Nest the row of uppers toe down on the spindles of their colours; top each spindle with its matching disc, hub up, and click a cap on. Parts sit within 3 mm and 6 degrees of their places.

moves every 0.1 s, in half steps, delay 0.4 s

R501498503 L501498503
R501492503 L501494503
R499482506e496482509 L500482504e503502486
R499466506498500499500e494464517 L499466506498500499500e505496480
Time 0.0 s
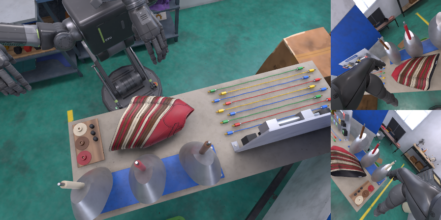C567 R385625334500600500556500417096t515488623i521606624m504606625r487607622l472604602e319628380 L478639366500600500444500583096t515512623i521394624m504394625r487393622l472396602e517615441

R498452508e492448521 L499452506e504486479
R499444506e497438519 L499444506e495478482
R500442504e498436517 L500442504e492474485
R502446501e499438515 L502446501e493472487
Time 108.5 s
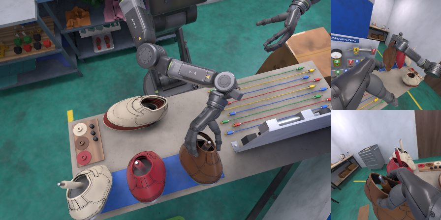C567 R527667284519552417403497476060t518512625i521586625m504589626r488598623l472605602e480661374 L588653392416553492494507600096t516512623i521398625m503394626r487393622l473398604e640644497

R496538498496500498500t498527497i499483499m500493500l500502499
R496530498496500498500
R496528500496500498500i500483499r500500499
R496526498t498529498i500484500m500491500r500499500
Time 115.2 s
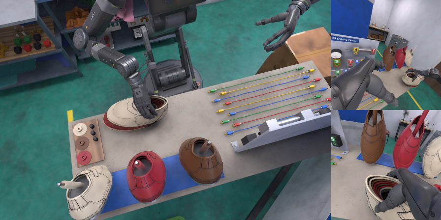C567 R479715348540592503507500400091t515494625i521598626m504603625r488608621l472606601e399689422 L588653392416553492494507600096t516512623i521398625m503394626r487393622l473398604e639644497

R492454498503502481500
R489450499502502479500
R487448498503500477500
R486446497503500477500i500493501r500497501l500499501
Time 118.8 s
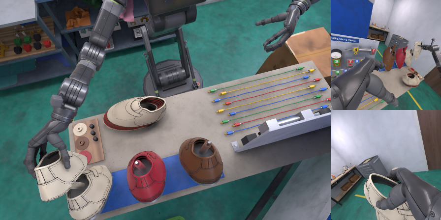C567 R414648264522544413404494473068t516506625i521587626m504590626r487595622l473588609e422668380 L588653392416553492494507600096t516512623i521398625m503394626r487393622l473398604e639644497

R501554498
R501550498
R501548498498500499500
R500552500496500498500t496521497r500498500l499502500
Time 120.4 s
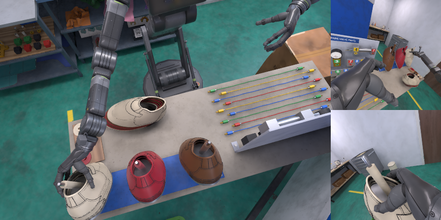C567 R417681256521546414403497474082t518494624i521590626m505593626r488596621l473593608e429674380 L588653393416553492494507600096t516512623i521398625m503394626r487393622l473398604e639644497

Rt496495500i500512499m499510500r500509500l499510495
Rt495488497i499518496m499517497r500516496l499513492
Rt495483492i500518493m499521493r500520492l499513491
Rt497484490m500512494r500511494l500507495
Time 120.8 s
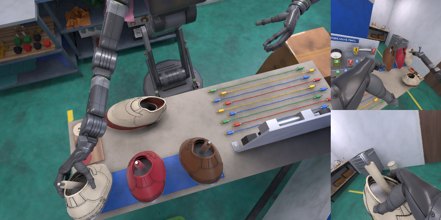C567 R417682255521546414403497474087t519493623i521593625m505596625r488599621l473595607e429674380 L588653392416553492494507600096t516512623i521398625m503394626r487393622l473398604e639644497

Rt499492495m500504497r500503497
Rt501500500i500501499r500497501l500504497
R502494519508502506500t503503502m500499500r500498501l499504497
R506490550524504514500l499504497
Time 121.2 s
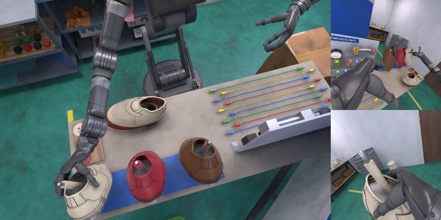C567 R417683255522547414403498474096t514478619i521613621m504616621r488618616l473607600e429674380 L588654392416553492494507600096t516512623i521398625m503394626r487393622l473398604e640644497

R519492588541498520500t500503501
R540500618555488520500
R562510631559472516500e449520539
R577518632556458508500e448516541
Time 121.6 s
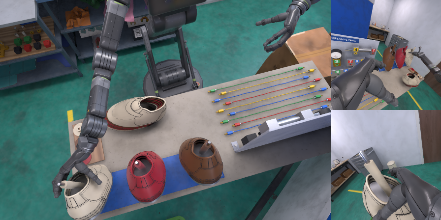C567 R417683257520550416403496475096t516475617i521616619m504617620r488617616l473612597e428676382 L588653392416553492494507600096t516512623i521398625m503394626r487393622l473398604e640644497

R583526626549446504500e449514544
R586530623539438502500e452516548
R591532623531430500500
R592534624524426501500
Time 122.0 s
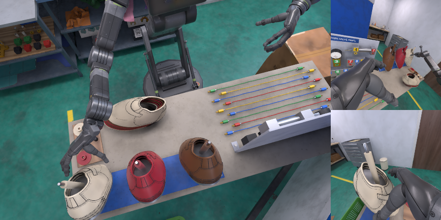C567 R426685280520578440407495463096t515478618i521616619m504617620r488617616l472614596e419680390 L588654392416553492495507600096t516512623i521398625m503394626r487393622l473398604e639644497

R591534621515426501500
R593534622507426504500
R596536626500424504500
R596536626493424505500
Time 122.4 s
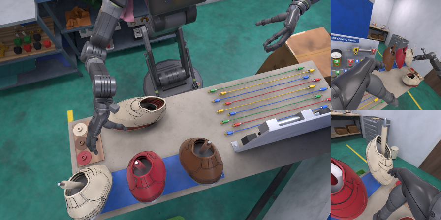C567 R444691305536589473431507428096t515478618i521616619m504617620r488617616l472614595e410684400 L588653392416553492495507600096t516512623i521398625m503394626r487393622l473398604e639644497

R584532613489432504500
R571526596490444502500
R549518567491462500500
R523510534496482500500
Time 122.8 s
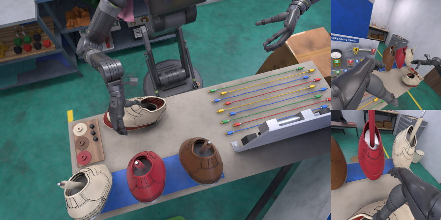C567 R463698330541591495473507404096t515478618i521616619m504617620r488617616l472614595e403687412 L588653392416553492495507600096t516512623i521398625m503394626r487393622l473398604e639644497

hold
R501500498
hold
R501504498
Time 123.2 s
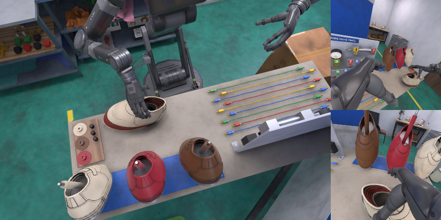C567 R475703347539592502506500400096t515478618i521616619m504617620r488617616l472614595e400689420 L588653393416553492494507600096t516512623i521398625m503394626r487393622l473398604e639644497

R502526501
R502550501501498498500
R504562502
R504560500501498498500
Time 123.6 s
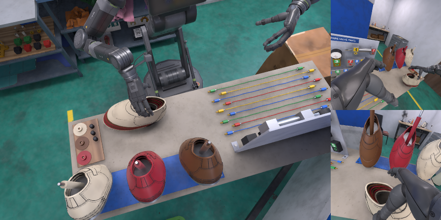C567 R475703348539592503507500400096t515478618i521616619m504617620r488617616l472614595e400689420 L588653392416553492494507600096t516512623i521398625m503394626r487393622l473398604e640644497

R503546499
R502530501t500503501i500496502m500497502r500497502l500497502
R500514500t500505502i500494503m500495503r500495503l500495504
Ri500494503m500495503r500495503
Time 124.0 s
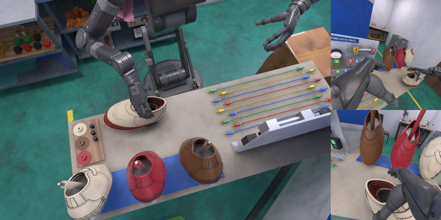C567 R476711348540592503508500400096t515478618i521616619m504617620r488617616l472614595e400691423 L588653392416553492494507600096t516512623i521398625m503394626r487393622l473398604e640644497

Rt500503502i500496503m500495503r500495503l500495503
Ri500497502m500495503r500495503l500496503
Ri500495503m500495503r500499500
Rt500504502i500494502m500494501r500501499l499500500
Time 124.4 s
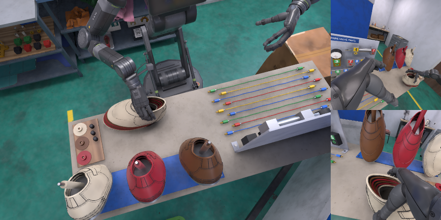C567 R476718348540592504508501400096t515481619i521611621m504613622r488613618l472610598e401693426 L588653392416553492494507600096t516512623i521398625m503394626r487393622l473398604e640644497

R500500500501500498500i500495502m500494501r500501499
Rt500504502i500495501m500499500
R499502502t500504502i500502499l500501499
hold
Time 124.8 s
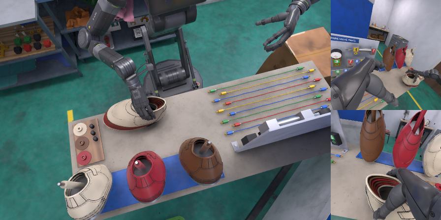C567 R476718348540592504508500400096t515483620i521608623m504608625r488611620l472607600e401693426 L588653392416553492494507600096t516512623i521398625m503394626r487393622l473398604e640644497

Rt500504501
Rt500504501i500501500
hold
Rt500506500
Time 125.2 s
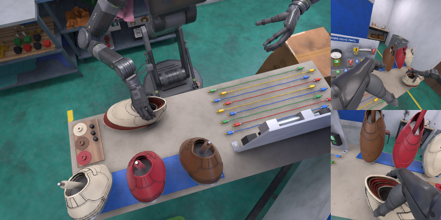C567 R476718348540591504508500400096t515488623i521602625m504606625r488612619l473606601e401693426 L588653392416553492494507600096t516512623i521398625m503394626r487393622l473398604e639644497

Rt500507500
Rt500504501i500496501m500499500l499498501
Rt500508502i500494501m500497500r500499500l499497502
Ri500495501
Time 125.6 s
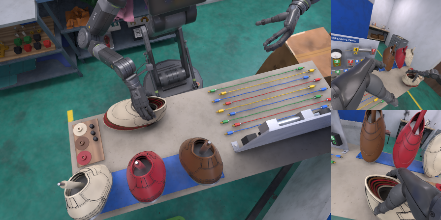C567 R476718348540591504508500400096t515492624i521604625m504606625r488612619l473606601e401693426 L588653392416553492494507600096t516512623i521398625m503394626r487393622l473398604e639644497

R499496502501502498500t500510502i500496501m500496501l499498501
R499492502500502496500i500496501l499499501
R497484501502502492500t499511502i500495501m500496501
R497478501501500489500t500512502
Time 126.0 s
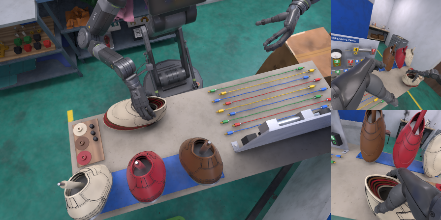C567 R476718348540591504509500400094t515494624i521600625m504606625r488611619l473605601e401693426 L588653392416553492494507600096t516512623i521398625m503394626r487393622l473398604e640644497

R496468500502500487500t501513502i500495501m500495500
R494460499502502483500t501514501i500494501
R492452498501502480500t501515501i500493501m500495500
R488448496502500479500i500492502m500494501
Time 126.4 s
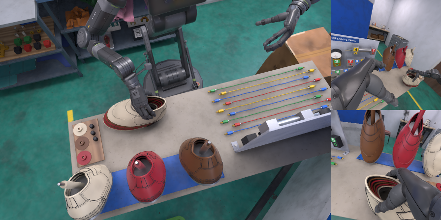C567 R476715348544590504508500400092t515495625i521599626m504605626r488611619l473605602e400692427 L588653392416553492494507600096t516512623i521398625m503394626r487393622l473398604e639644497

R486446497503500477500t500516502i500491502
R484446496504500475500t499516502i500490502m500493501e477480511
R479454496503500477500t499517501r500499500
R478462496502500479500t500518501i500490501l501499501
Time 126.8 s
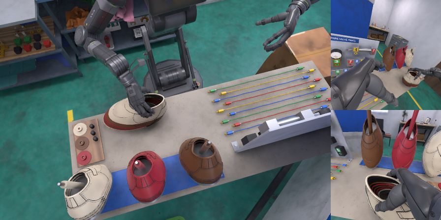C567 R475707348555583505508500400089t516498625i521599626m504604625r488611619l472605602e397690428 L588653392416553492494507600096t516512623i521398625m503394626r487393622l473398604e640644497

R483478498t501518501i499489502m500493501l500499501
R494490499501500494500
hold
Ri500490501r500501500l499499501
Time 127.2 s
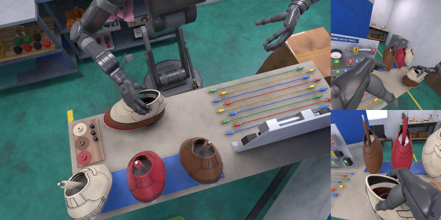C567 R472697348567574506508501400086t515500625i521598626m504603626r488610619l473604602e394686430 L588653392416553492494507600096t516512623i521398625m503394626r487393622l473398604e639644497

hold
R490488493499508493500t501519500i500489501m500494500l500499501
R472470479500520482500r500499500
R450448462498532468500i500489501m500494500
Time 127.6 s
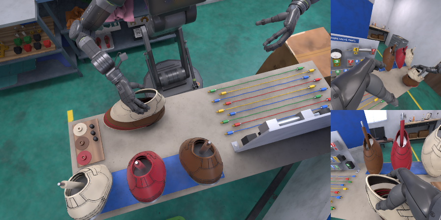C567 R471696348569572506508501400083t515501625i520596627m504602626r488610619l473603603e393686431 L588653392416553492494507600096t516512623i521398625m503394626r487393622l473398604e639644497

R428428446497542456500t501518500i500488501m500493500l499498501
R415416438495550453500
R410412429495550457500
R414414421493548470500t500519500i500489501r500501500l500498501
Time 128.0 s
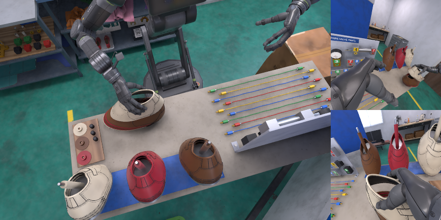C567 R466690344577564497497500400080t515503625i521596626m504601626r488610619l472601604e394688434 L588653392416553492494507600096t516512623i521398625m503394626r487393622l473398604e639644497

R418416414495546479500t500519499i500488500m500494500
R419418411495548488500
R420420409494548495500i500487501m500494500r500499500l500498501
R421420407492548498500t502519499i500486501m500492500
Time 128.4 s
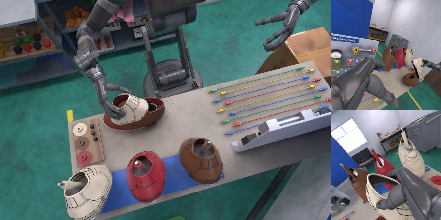C567 R450673329586539468465501406077t515505626i521594626m504599626r488610619l472598606e399693434 L588653393416553492494507600096t516512623i521398625m503394626r487393622l473398604e639644497

R420420404493550501500
R423422404492552503500t502519498i499485500r500501500
R425424400491554504500
R434434400490550506500t502520498m500492500l500499500
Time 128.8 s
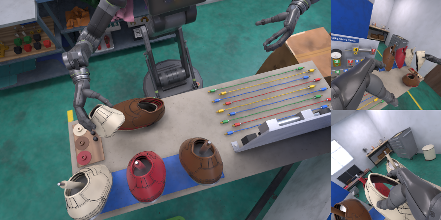C567 R433657311574532441437501422074t514506625i521593626m504597626r488610619l472596607e402690420 L588653392416553492494507600096t516512623i521398625m503394626r487393622l473398604e640644497

R447450404494546508500t502521498i500485500m500492500r500499500
R467474410499538506500t502522497i500484499m500491499
R487498413507528504500i500484499l501494502
R507526414516522504500
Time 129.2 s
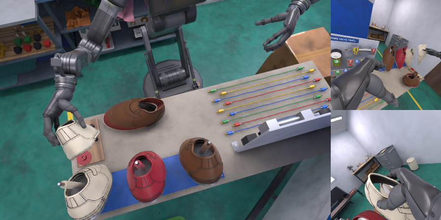C567 R417643290549529418415496448071t515508625i520591626m504595626r488611619l472594607e408684401 L588653392416553492494507600096t516512623i521398625m503394626r487393622l473398604e639644497

R520554410527518504500
R528570416533514505500
R528570431533510505500
R520564454524508505500t502526496i500482499m501490499r500501500l500498500
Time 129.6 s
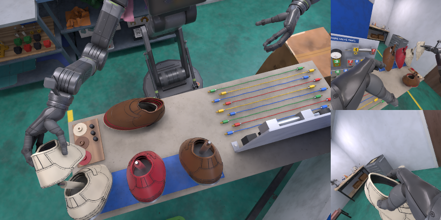C567 R412642272530534411406495466067t515509624i521589625m504593625r488609619l473590609e419676386 L588653392416553492494507600096t516512623i521398625m503394626r487393622l473398604e640644497

R511560479e516492490
R503556495
R498552499
R500548500497500501500r500499500l499498501
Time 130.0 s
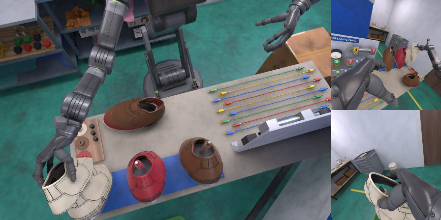C567 R416655259523550417404499473065t515510624i521588625m504591625r488609619l473589609e429669377 L588654392416553492494507600096t516512623i521398625m503394626r487393622l473398604e640644497

R500550500496500500500
R500552500495500497500
R500550500493500496500t499527496r500501500l500498500
R500550500496500496500
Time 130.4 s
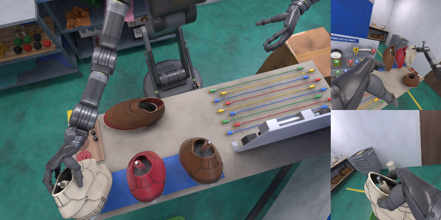C567 R417666257522552417404498474063t517510624i522587625m505590625r488610619l473588609e431670377 L588653392416553492494507600096t516512623i521398625m503394626r487393622l473398604e639644497

R503546499496500496500
R501534498496500496500t497533496i499481499m499489500r500499500l501495501
R501538498
R500532496499500497500t497518499i499490500m499493500r500499500l501496501
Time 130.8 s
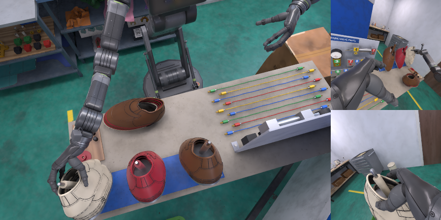C567 R417674257522547414403497474074t518502624i522590625m505594625r488610619l472592608e431675380 L588653392416553492494507600096t516512623i521398625m503394626r487393622l473398604e639644497

Rt500501500i500499500m500498500r500501500l500499501
R500526496t499500500i500499500m500499500r500502499
Rt499501500i500498501r500503499l500500501
Rt498501500i500499501m500499500r500504498
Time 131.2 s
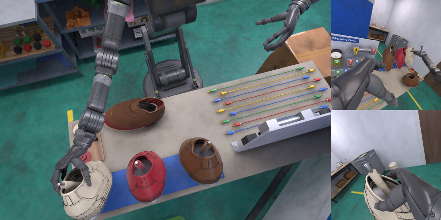C567 R417676258522543413404497474079t519500624i522593625m505596625r488609619l473594606e431677382 L588653393416553491494507600096t516512623i521398625m503394626r487393622l473398604e639644497

R503506499t499502500i499500500m499500500r500504498l499500500
Rt497496500i499505500m499505500r500509494l499506497
Rt495491499i498510499m498512499r500510492l500507496
Rt494486496i498516496m498518495r500513490l499516490
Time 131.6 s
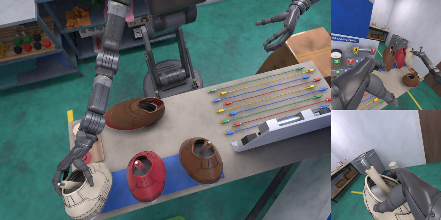C567 R417679257522543413404497474087t520495624i523596625m506599625r488612618l473597606e431678382 L588653392416553492494507600096t516512623i521398625m503394626r487393622l473398604e639644497

Rt497485493i499515493m499518491r500510493l500514490
Rt499490495m500509494r500507495l499511492
Rt501496497m500501498l500504497
Rm500496502
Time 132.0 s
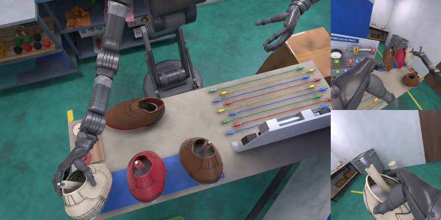C567 R417680257523544413403498474096t516486622i521606624m504611623r488624610l473603603e432678382 L588653392416553492494507600096t516512623i521398625m503394626r487393622l473398604e639644497

R499496515505500503500
R500494545518498513500
R508496582533494523500e454526539
R529502613546482525500t501500500e439528550
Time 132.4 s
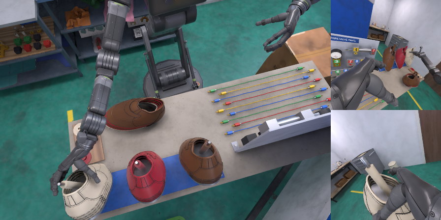C567 R417680257523544413403498474096t515477617i521616618m504619618r488631605l472613596e432678382 L588653392416553492494507600096t516512623i521398625m503394626r487393622l473398604e640644497

R551514630551470523500r500498502e437526556
R570526633549456518500r500497503e438522556
R582532628544446515500r500496504e444516555
R586536619538440510500r500495504e446512554
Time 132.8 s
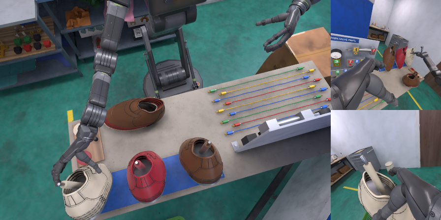C567 R419680270520562424405492469096t516477617i521616618m504616619r488631605l472614595e424682388 L588653392416553492495507600096t516512623i521398625m503394626r487393622l473398604e639644497

R587540617531436509500r500495504
R590542616525432508500r500495503
R591542617521430508500r500496503
R592544620514430507500r500496503
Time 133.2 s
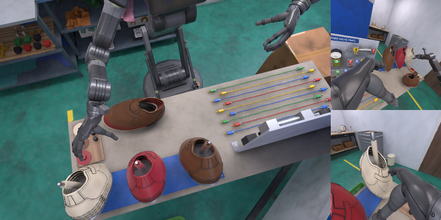C567 R435687297532583454422496438096t517477617i521616618m504616619r488626609l472614595e413686399 L588653392416553492495507600096t516512623i521398625m503394626r487393622l473398604e639644497

R592544620508430506500t499500500r500496503
R592544620504430506500r500496503
R587540613499434506500t499500500
R571534596498446504500
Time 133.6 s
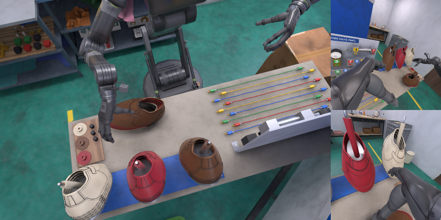C567 R453696320541590483457502410096t517477617i521616618m504616619r488621613l472614595e406689410 L588653392416553492495507600096t516512623i521398625m503394626r487393622l473398604e639644497

R550524570497460501500
R526514538498478499500
hold
R502500501
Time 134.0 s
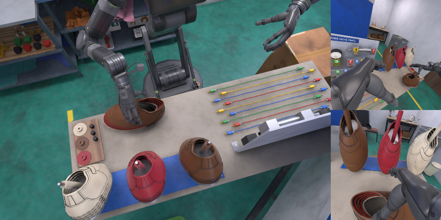C567 R469704343540592500498501400096t515478617i521616618m504616619r488617616l472614595e401690421 L588653393416553492495507600096t516512623i521398625m503394626r487393622l473398604e639644497

hold
R501500498
R503520499
R504544500
